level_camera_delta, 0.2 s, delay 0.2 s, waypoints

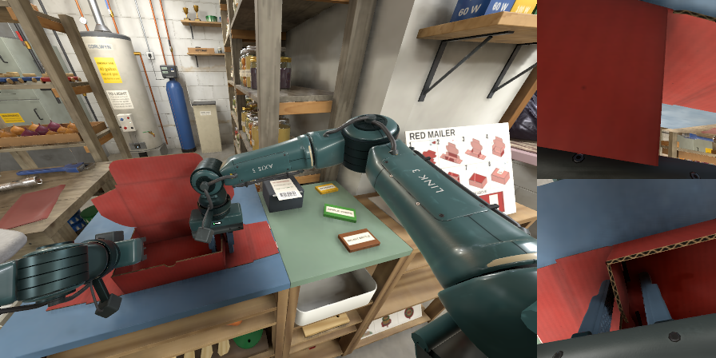R -117 387 303, 0 100 -4, -97 -1 -25, 30. L -332 376 295, -19 68 70, -97 0 -26, 3. Base. Camera 407, 0 51 86, 100 0 0

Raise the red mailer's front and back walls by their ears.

R497497522539498510501 L502519499497501499501 B500500500
